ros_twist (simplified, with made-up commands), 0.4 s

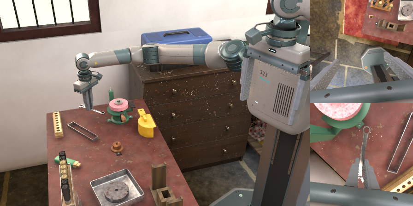R 524 -785 61, 0 1 -100, 94 35 0, 13. L 501 202 546, 0 0 -100, 0 -100 0, 128. Base. Camera 1123 571 972, -51 -68 -52, -79 61 -1

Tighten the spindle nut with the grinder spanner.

right_twist: {linear: {x: -0.001, y: -0.001, z: -0.068}, angular: {x: 0.00, y: 0.00, z: 0.01}}
right_gripper: {position: 0.000}
left_twist: {linear: {x: -0.001, y: 0.000, z: 0.000}, angular: {x: 0.00, y: 0.00, z: 0.00}}
left_gripper: {position: 0.128}
cmd_vel: {linear: {x: 0.000, y: 0.000}, angular: {z: 0.000}}
